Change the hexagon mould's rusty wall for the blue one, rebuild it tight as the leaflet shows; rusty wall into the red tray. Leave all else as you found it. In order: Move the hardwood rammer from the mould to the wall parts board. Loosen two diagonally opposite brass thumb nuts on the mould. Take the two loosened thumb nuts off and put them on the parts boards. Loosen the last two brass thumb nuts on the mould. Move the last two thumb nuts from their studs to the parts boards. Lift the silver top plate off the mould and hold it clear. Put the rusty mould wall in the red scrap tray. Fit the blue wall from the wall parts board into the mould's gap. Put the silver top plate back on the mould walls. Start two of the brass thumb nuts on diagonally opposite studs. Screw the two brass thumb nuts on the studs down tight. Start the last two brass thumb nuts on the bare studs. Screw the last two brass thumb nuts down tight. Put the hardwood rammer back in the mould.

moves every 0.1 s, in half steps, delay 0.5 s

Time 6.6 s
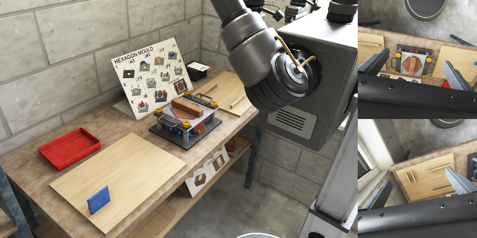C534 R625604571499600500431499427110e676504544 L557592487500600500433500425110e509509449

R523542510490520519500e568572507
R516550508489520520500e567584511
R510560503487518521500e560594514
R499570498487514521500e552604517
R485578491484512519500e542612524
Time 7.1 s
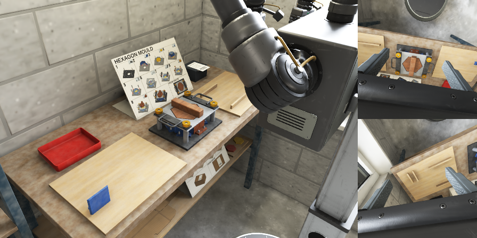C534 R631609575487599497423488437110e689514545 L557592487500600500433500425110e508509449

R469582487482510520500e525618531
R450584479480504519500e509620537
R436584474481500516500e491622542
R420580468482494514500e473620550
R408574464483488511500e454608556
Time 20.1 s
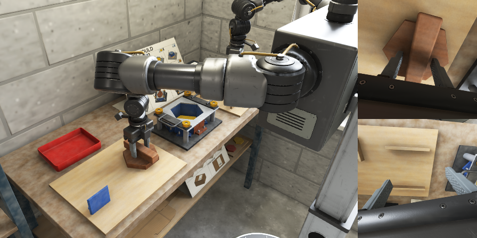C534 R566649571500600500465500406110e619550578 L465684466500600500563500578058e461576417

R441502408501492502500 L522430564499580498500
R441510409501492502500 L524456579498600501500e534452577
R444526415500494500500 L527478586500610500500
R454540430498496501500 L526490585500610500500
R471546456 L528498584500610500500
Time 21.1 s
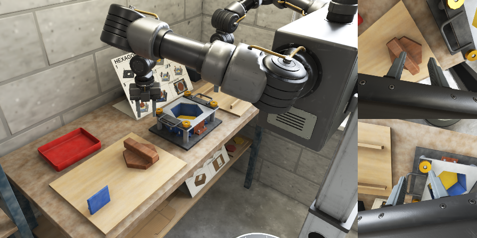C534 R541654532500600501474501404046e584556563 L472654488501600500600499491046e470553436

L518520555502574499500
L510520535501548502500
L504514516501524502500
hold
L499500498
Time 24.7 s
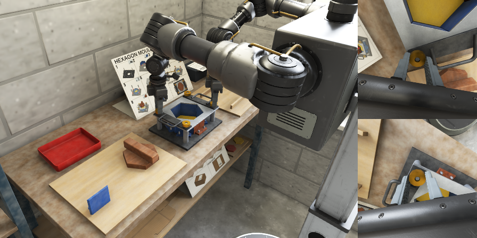C534 R540668530500600499521499402033e580562561 L480668514500600500552500414031e487570459

R500498500500384500500e500500500 L499500498500384500500e500510500
R500498500500386500500 L499500498500386500500e502498504
R500498500500384500500e504506505 L499500498500382500500
R500498500500384500500 L499500498500384500500e499504503
R500498500500384500500e500498500 L499500498500384500500e500496500
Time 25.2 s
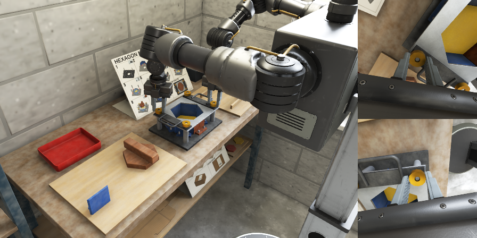C534 R540668530500600500593500464033e578559559 L480668514500600500600500496031e485576458

R500498500500382500500e501502502 L499500498500384500500e500494504
R500498500500382500500 L499500498500382500500e500494500
R500498500500382500500e500500500 L499500498500382500500
R500498500500384500500e501500502 L499500498500384500500e499500503
R500498500500384500500 L499500498500384500500e499502503
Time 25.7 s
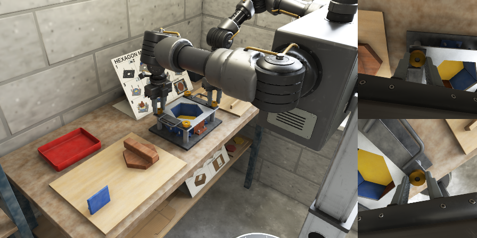C534 R540668530500600500582500557033e578559559 L480668514500600500559500581031e486577458

R500498500500384500500e501500502 L499500498500384500500e498498501
R500498500500384500500 L499500498500384500500e499502503
R500498500500382500500e504504505 L499500498500384500500e499494503
R500498500500382500500 L499500498500384500500
R500498500500384500500e500496500 L499500498499384498500e499502498
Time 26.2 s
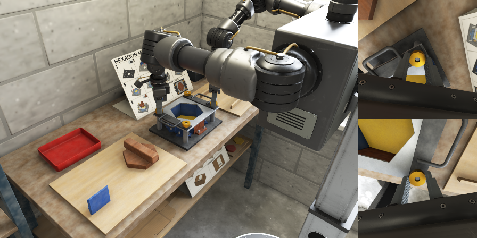C534 R540668530500600500497500600033e578559559 L480668514500600500465500594031e486576458

R500498500500386500500e503502503 L499500498499384498500e501500502
R500498500500384500500 L499500498499384498500e501494502
R500498500500382500500 L499500498500384500500
R500498500500382500500 L499500498500384500500e498514494
R500498500500392500510 L499500498500392500512
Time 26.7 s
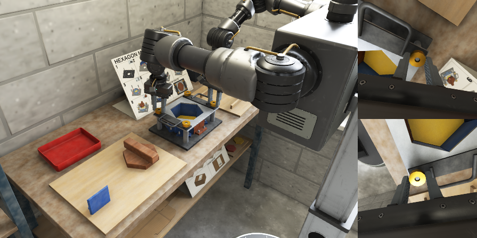C534 R540668530500600500415500553033e578559559 L480668514500600500403500523031e485577458

R500498500500428500500 L499500498500428500500
R500498500500468500500 L499500498500468500500
hold
R500500500500506500500 L503500501500508500500
R500500500500544500500 L503500501500544500500
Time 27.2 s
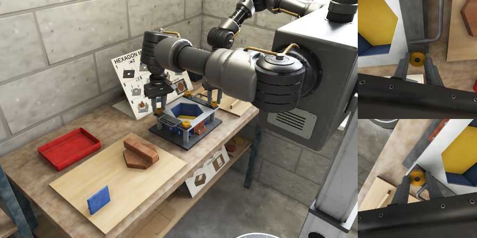C534 R540668530500600500409499459033e577556558 L480668514500600500427500432031e485579457

R500500500500586500500 L500500500500584500500
R502500499500612500500 L500498500500610500500e500474506
R502500499502616499500 L500498500500616500500
R500500500502616499500 L502498499500618500500
R499500498500616500500 L502500499499618498500e507470508
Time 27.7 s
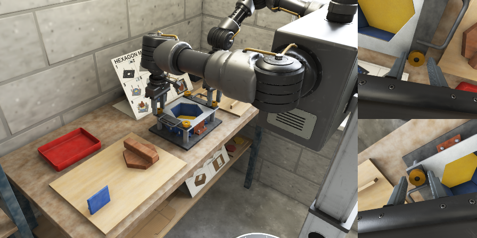C534 R540668530500600499419499442043e577556558 L480668514500600500441500419043e485579457

R499500498501614502500 L500500500500614500500
R500500500500616500500 L500498500500616500500
R501500502500616500500 L500498500500616500500
R500500500500618500500e507518506 L500500500500616500500e504488505
R501500497500616500500 L500500500500614500500e503498501
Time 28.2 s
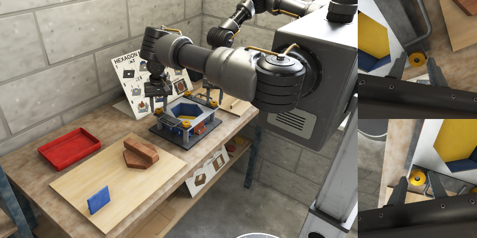C534 R540668530500600500405500530043e580562561 L480668514500600500400500498043e486573458

R499500498500616500500 L500500500500616500500e500504500
R500500500500616500500 L500500500500616500500e500504500
R500500500500616500500 L500500500500616500500
R502500499502616499500 L500498500500616500500e500498500
R502502499502614499500 L500498500500616500500e498500501
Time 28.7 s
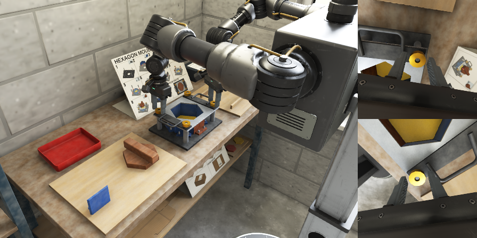C534 R540668530500600500473500596043e582567563 L480668514500600500443500582043e487568460

R500500500500616500500 L500500500500616500500e497506499
R500500500500616500500e503500501 L499500498500616500500e499500498
R500498500500618500500 L500500500500616500500e497502499
R500498500500616500500 L500498500500616500500
R499500498500618500500e500502500 L500500500500618500500e501494502
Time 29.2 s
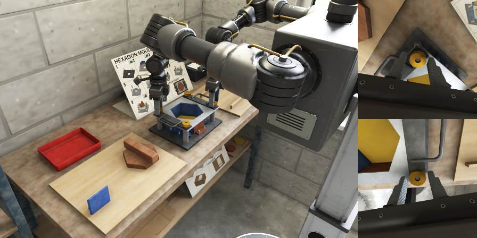C534 R541668530500600500565500576043e583572564 L480668514500600500537500593043e487568460

R500500500500618500500e497492499 L502500499500618500500e497500499
R500500500500616500500 L502502499499616498500e497508499
R500500500500616500500e500500500 L499500498499616498500e499504498
R500500500500616500500e497496499 L500500500500616500500e498498501
R500498500500616500500 L501498502502616499500e497496499
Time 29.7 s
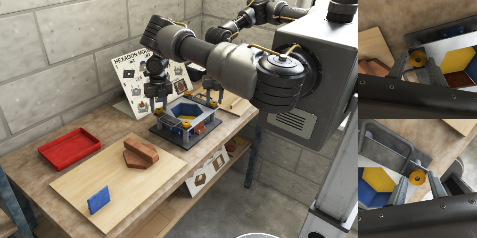C534 R540668530500600499599500488043e584574564 L480668514499600500598501521043e488567460

R502500499500616500500e500508500 L500500500500616500500
R500500500500616500500e500498500 L500500500500616500500
R500500500500616500500 L500500500500616500500
R500500500500608500500e500506500 L500498500500608500500
R500500500500572500500 L501498497500572500500
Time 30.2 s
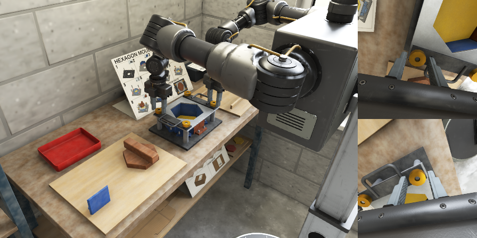C534 R540668530500600500545500410043e584573564 L480668514500600500571500430043e487568460

R500500500500530500500 L502498499500530500500
hold
R501500497500500500460 L500500500500500500460
R500500500500500500460 L500500500500500500460
R500500500500500500461 L500500500500500500460
